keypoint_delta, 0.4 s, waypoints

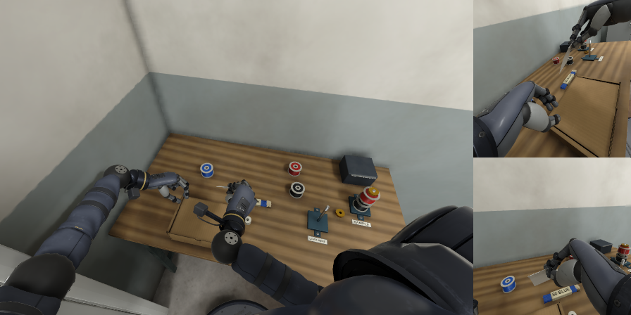R -15 583 362, -28 65 70, 69 -37 62, 0, tips 14 41 123, 24 47 125, 6 54 123, -10 43 56, -22 42 51. L -199 674 378, 37 91 -20, -76 17 -63, 13, tips 15 -33 125, 23 -61 125, 6 -61 125, -9 -40 66, -22 -39 59. Base. Head -24 50. Camera 802, 0 77 64, 100 0 0

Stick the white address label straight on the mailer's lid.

R413540445497466528501466523t506512495i497491496m500495497r500500500l501499500 L500500500497501497504499502t500500499i500500500m500500500r500500500l500500500 B500500500
